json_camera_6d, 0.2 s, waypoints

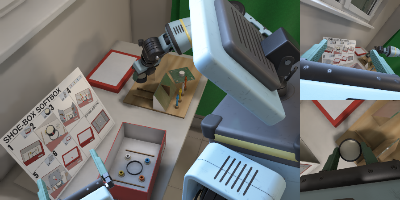R -41 -109 1387, -26 41 87, 79 -43 44, 54. L -169 147 653, -45 -56 69, 86 -48 16, 110. Base. Camera 1027, 0 -73 -69
{"right": {"position": [-0.041, -0.109, 1.387], "rotation": [-0.560, -0.801, 0.212, 0.785, -0.432, 0.444], "gripper": 0.054}, "left": {"position": [-0.169, 0.147, 0.653], "rotation": [-0.241, -0.670, -0.702, 0.861, -0.482, 0.165], "gripper": 0.110}, "base": [0.000, 0.000, 0.000]}

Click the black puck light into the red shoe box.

{"right": {"position": [-0.041, -0.068, 1.343], "rotation": [-0.749, -0.660, 0.061, 0.558, -0.577, 0.596], "gripper": 0.044}, "left": {"position": [-0.169, 0.147, 0.653], "rotation": [-0.242, -0.672, -0.700, 0.859, -0.484, 0.167], "gripper": 0.110}, "base": [0.000, 0.000, 0.000]}
